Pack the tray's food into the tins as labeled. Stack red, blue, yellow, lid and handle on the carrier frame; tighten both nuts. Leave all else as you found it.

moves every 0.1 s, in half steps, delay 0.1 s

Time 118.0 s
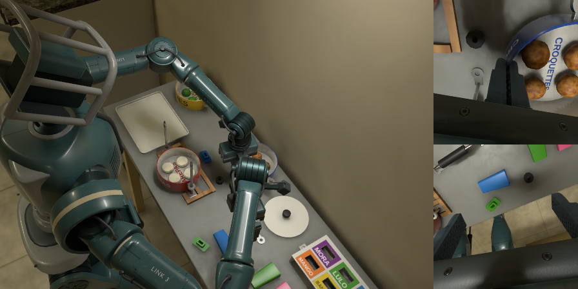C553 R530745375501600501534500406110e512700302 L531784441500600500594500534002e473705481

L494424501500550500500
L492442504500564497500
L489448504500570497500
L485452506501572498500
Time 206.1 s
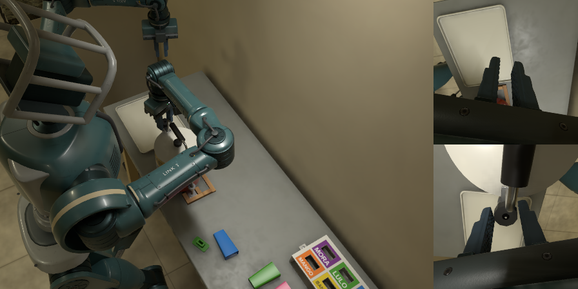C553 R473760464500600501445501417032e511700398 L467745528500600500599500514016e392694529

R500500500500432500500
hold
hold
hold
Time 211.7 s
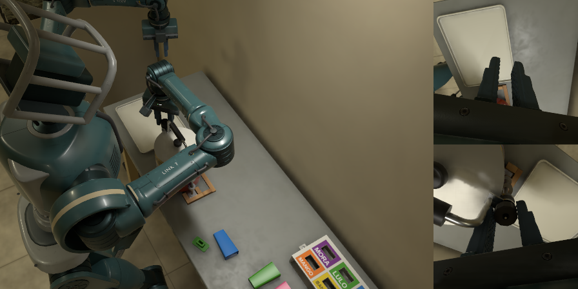C553 R473760464501600501403500523032e511699399 L467745528500600500599500514016e392694529

R500500500500388500500
R500500500500386500500
R500500500500384500500
R501500498500384500500
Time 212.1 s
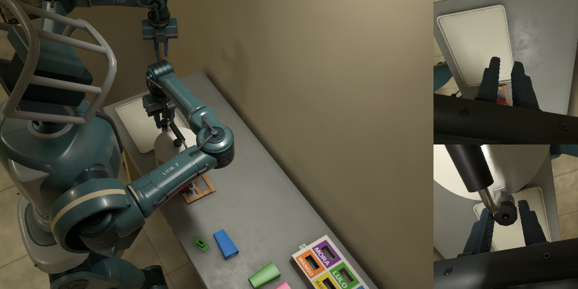C553 R473760464500600501416501446032e511700399 L467745528500600500599500514016e392694529

R501500498500386500500
R500500500500394500500
R500500500500432500500
R500500500500472500500
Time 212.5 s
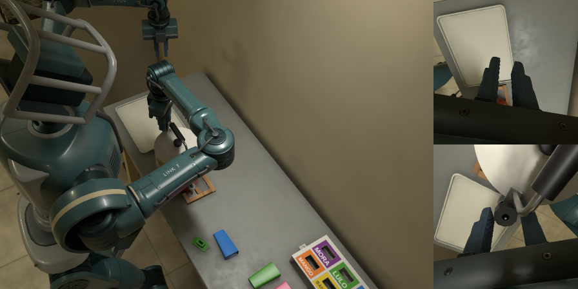C553 R473760464500600501477501403032e511701398 L467745528500600500599500514016e392694529

hold
hold
R500500500500548500487
R500500500500594500500
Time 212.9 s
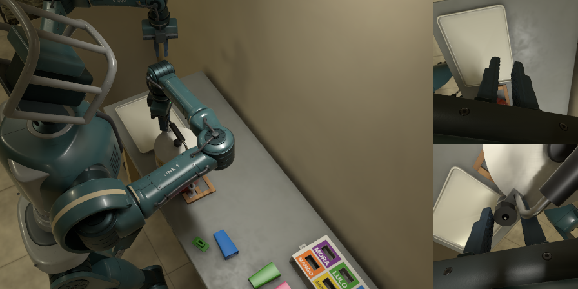C553 R473760464500600501480501402032e511701398 L467745528500600500599500514016e392694529

R500500500500614500500
R500500500500614500500
R500500500500616500500
R500500500500616500500
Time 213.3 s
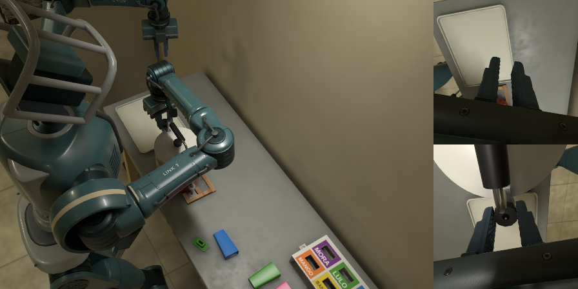C553 R473760464500600501415501447027e511700398 L467745528500600500599500514016e392694529

R500500500500616500490
R500500500500606500500
R500500500500568500500
R500500500502520501510
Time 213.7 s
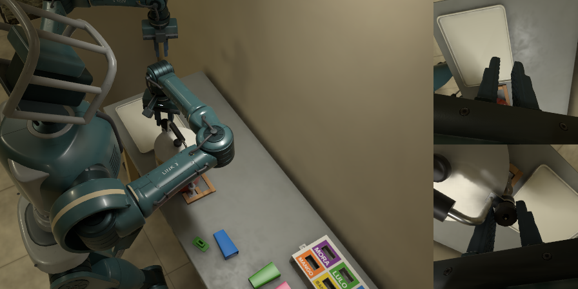C553 R473760464501600501403501523026e511699399 L467745528500600500599500514016e392694529

R500500500500458500505
R500500500500412500500
R499500502500390500500
R500500500500386500500
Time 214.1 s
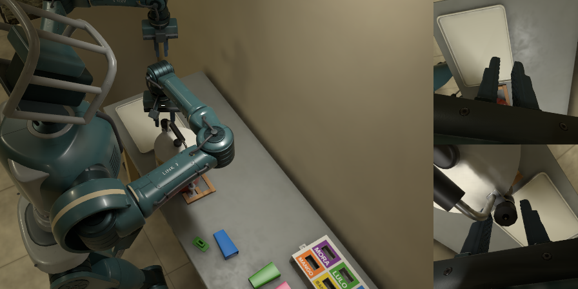C553 R473760464500600501401500486036e511700398 L467745528500600500599500514016e392694529

R500500500500386500500
R500500500500384500500
R500500500500386500500
R500500500500394500500
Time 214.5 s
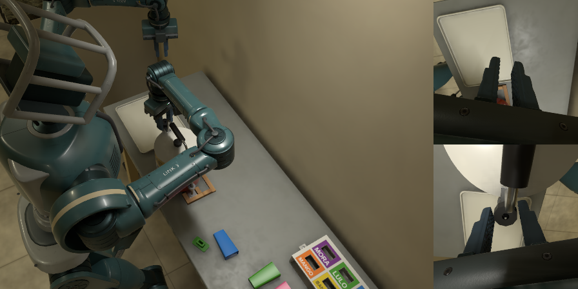C553 R473760464500600501444501417031e511701398 L467745528500600500599500514016e392694529

R500500500500432500500
R500500500500484500488
R500500500500544500500
R500500500500590500500
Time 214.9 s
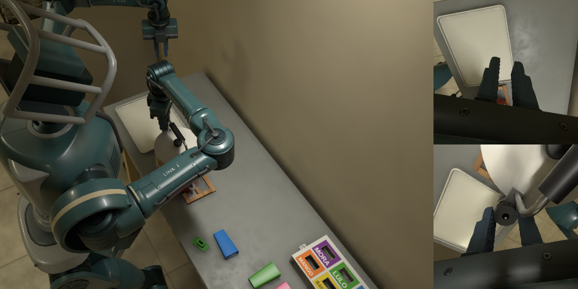C553 R473760464500600501475501403026e511701398 L467745528500600500599500514016e392694529

R500500500500612500500
R500500500500614500492
R500500500500616500500
R500500500500616500500
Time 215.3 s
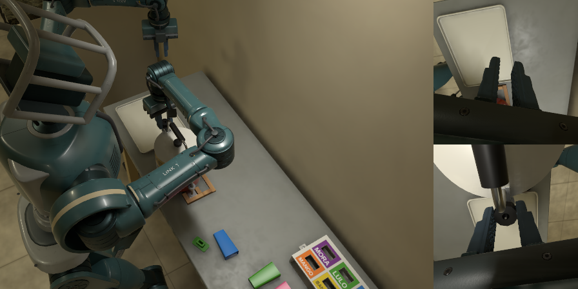C553 R473760464500600501414501449026e511701398 L467745528500600500599500514016e392694529

R500500500500614500500
R500500500500608500500
R500500500500568500500
R500500500500514500510
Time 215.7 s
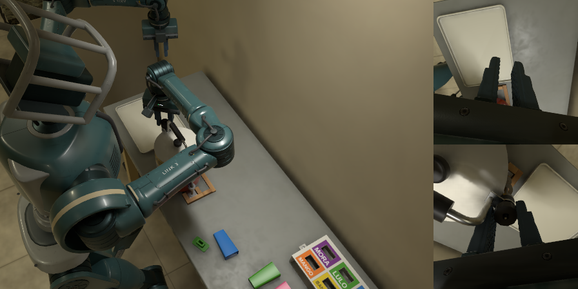C553 R473760464501600501403500525026e511699399 L467745528500600500599500514016e392694529

R500500500500454500506
R500500500500410500500
R500500500500390500500
R500500500500386500500
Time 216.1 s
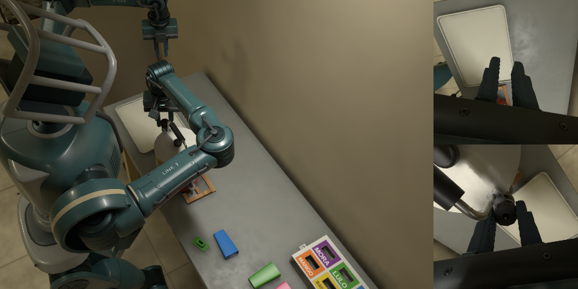C553 R473760464501600501401501486030e511700399 L467745528500600500599500514016e392694529

R500500500500384500500
R500500500500384500500
R500500500500386500500
R501500498500394500500
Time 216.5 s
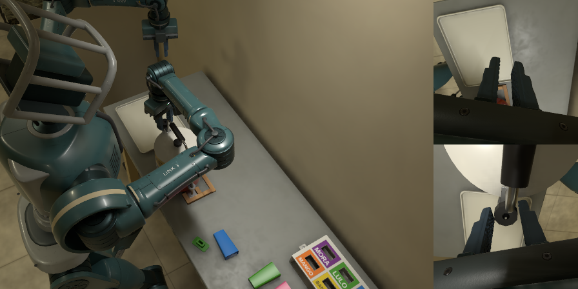C553 R473760464500600501444501417032e511701398 L467745528500600500599500514016e392694529

R501500498500434500500
R500500500500484500487
R500500500500544500500
R500500500500590500500
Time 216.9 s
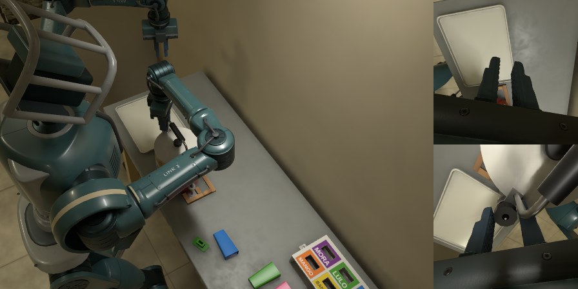C553 R473760464500600501475501403027e511701398 L467745528500600500599500514016e392694529

R500500500500610500500
R500500500500614500500
R500500500499616502500
R500500500499616502490
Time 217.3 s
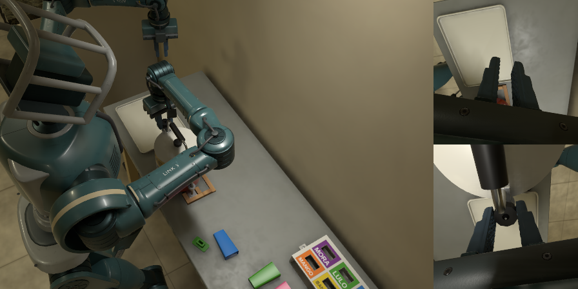C553 R473760464500600501414501449027e511701398 L467745528500600500599500514016e392694529

R500500500499614502500
R500500500500608500500
R500500500500568500500
R500500500500514500510
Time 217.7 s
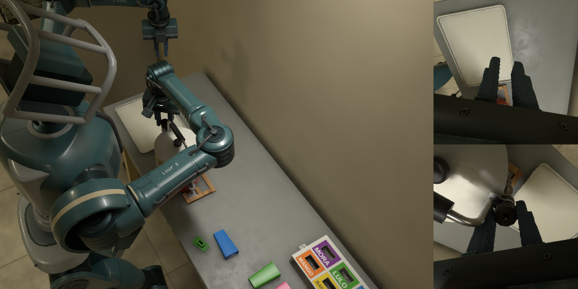C553 R473760464501600501403500525027e511699398 L467745528500600500599500514016e392694529

R500500500500454500505
R500500500500410500500
R500500500500390500500
R500500500500386500500
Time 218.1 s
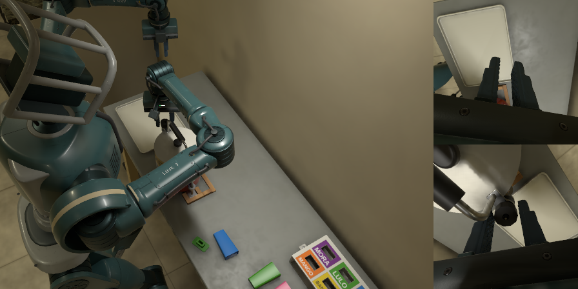C553 R473760464501600501401501485032e511700398 L467745528500600500599500514016e392694529

R500500500500386500500
R500500500500386500500
R500500500500384500500
R500500500500392500500
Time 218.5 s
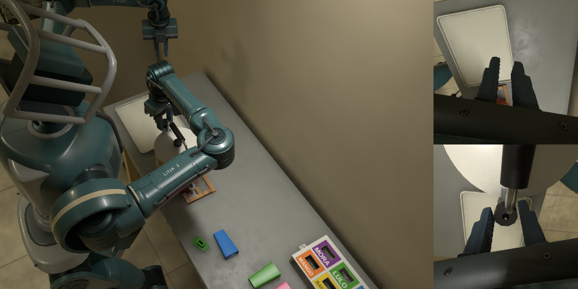C553 R473760464500600501444501417032e511701398 L467745528500600500599500514016e392694529

R500500500500432500500
R500500500500476500500
hold
hold
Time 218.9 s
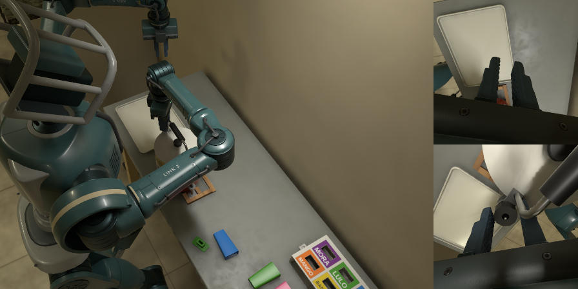C553 R473760464500600501482501402032e511702398 L467745528500600500599500514016e392694529

R500500500500546500488
R500500500500592500500
R500500500500614500500
R500500500499616502500
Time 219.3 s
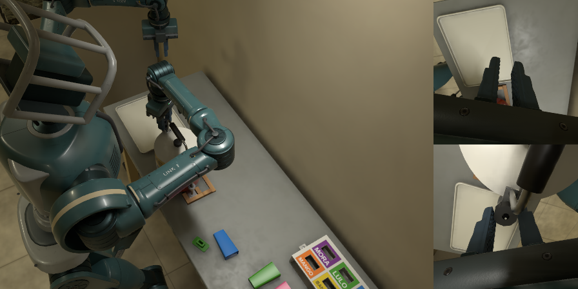C553 R473760464500600501443501418027e511701398 L467745528500600500599500514016e392694529

R500500500499616502500
R500500500500616500490
R500500500500614500500
R500500500499608502500
